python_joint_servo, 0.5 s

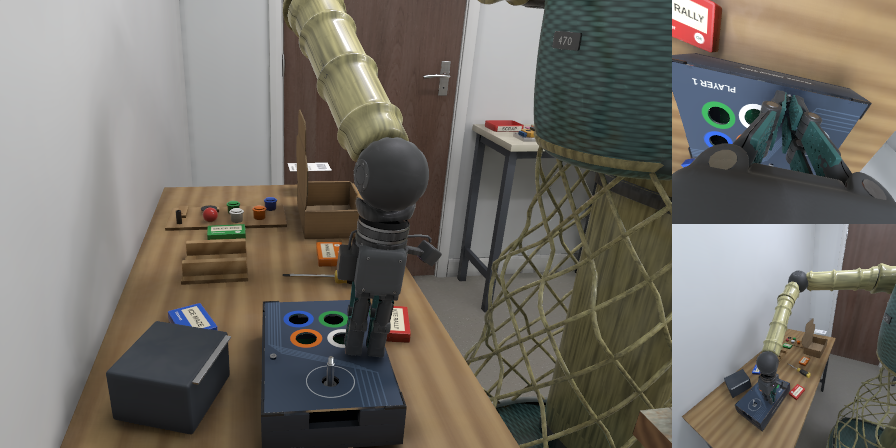R joints 92 1 58 93 -94 -59 112, 636 206 83, 8 -2 -100, 31 95 0, 8. Torso joints 820. Base. Camera 894 747 495, -33 -86 -38, -94 35 3
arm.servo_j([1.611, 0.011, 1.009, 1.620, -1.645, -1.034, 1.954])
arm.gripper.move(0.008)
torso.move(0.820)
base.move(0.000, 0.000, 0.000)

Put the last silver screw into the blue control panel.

arm.servo_j([1.598, 0.012, 1.019, 1.616, -1.606, -1.095, 2.797])
arm.gripper.move(0.000)
torso.move(0.821)
